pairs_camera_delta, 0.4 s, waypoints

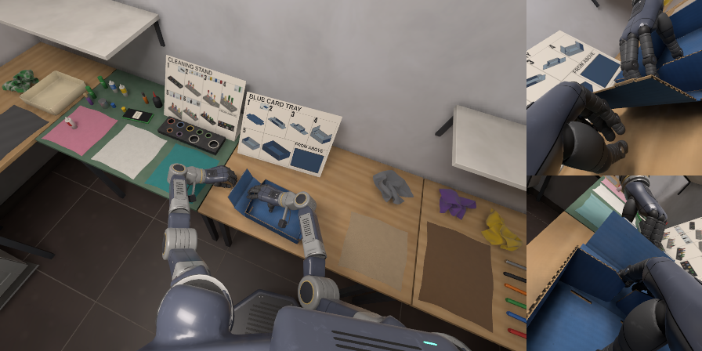R -14 118 1055, -32 35 88, -82 -57 -7, 96, tips 16 -11 123, 21 104 125, 4 106 125, -12 105 122, -28 101 104. L -141 42 1071, 41 36 84, -88 39 26, 6, tips 15 -36 124, 21 -57 125, 4 -57 125, -12 -58 122, -27 -59 109. Base. Camera 1004, 5 -50 -86

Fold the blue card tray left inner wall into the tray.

R: position x=+8 y=+9 z=+7 rotation rx=+0.0 ry=+0.1 rz=+0.4 grip=-18 thumb thumb_x=+0 thumb_y=+11 thumb_z=+3 index index_x=+0 index_y=-3 index_z=+1 middle middle_x=+0 middle_y=-1 middle_z=+0 ring ring_x=+0 ring_y=-5 ring_z=+0 little little_x=-1 little_y=-2 little_z=+1 | L: position x=+0 y=-1 z=+1 rotation rx=-0.1 ry=+0.0 rz=+0.0 grip=+1 thumb thumb_x=+0 thumb_y=+0 thumb_z=+0 index index_x=+0 index_y=+0 index_z=+0 middle middle_x=+0 middle_y=+1 middle_z=+0 ring ring_x=+0 ring_y=+1 ring_z=+0 little little_x=+0 little_y=+0 little_z=-1
